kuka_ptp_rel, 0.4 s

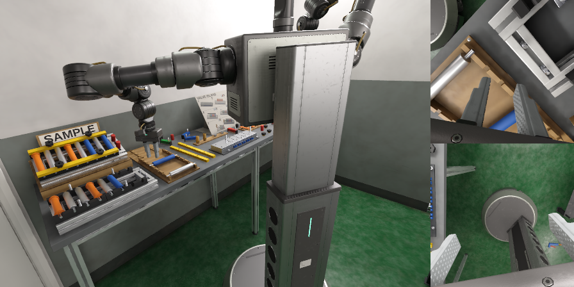R joints 170 34 -146 144 -44 38 -138, 316 -283 423, 0 0 -100, -62 -78 0, 110. L joints 76 88 -95 130 -76 -13 104, 283 493 130, 0 0 -100, 46 89 1, 30. Torso joints 805. Base. Camera -654 419 525, 90 -21 -38, -26 -96 -7

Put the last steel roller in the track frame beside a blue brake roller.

R: PTP_REL {A1 0.06, A2 0.06, A3 -0.01, A4 0.15, A5 0.01, A6 -0.08, A7 0.08}
L: PTP_REL {A1 2.96, A2 -12.38, A3 -5.41, A4 9.63, A5 -2.86, A6 -4.98, A7 -1.10}
